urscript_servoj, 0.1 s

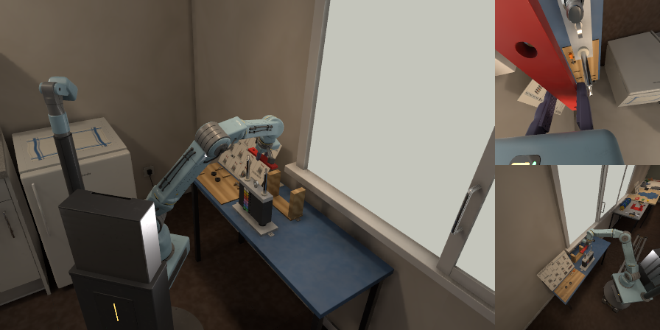R joints 77 34 48 83 -27 83 -104, 470 -344 334, 26 27 -93, -71 70 0, 31. Torso joints 448. Base. Camera -909 -572 1108, 85 17 -50, 22 -98 3
servoj([1.3518, 0.5866, 0.8445, 1.4450, -0.4640, 1.4453, -1.8070])
rq_move(145)
set_torso([0.448])
set_base([0.000, 0.000, 0.0000])

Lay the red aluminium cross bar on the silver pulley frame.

servoj([1.4117, 0.5683, 0.8474, 1.4429, -0.4680, 1.4950, -1.8777])
rq_move(255)
set_base([0.000, 0.000, 0.0002])
